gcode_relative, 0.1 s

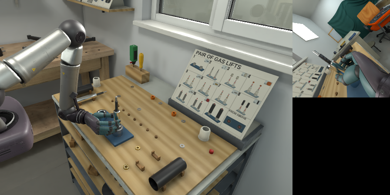R 456 -97 103, 91 -42 -3, -42 -91 3, 29, tips 15 25 125, 21 69 125, 4 69 125, -12 70 122, -25 67 109. Base. Camera 101 -680 629, 57 64 -52, 77 -64 5

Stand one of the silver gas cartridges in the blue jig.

G91 G1 X0.0 Y0.0 Z0.0 A0.0 B0.0 C0.0 S39.3
M100 (index) 0.2 -1.3 0.0
M100 (middle) 0.0 -1.0 0.0
M100 (little) -0.5 1.4 0.1
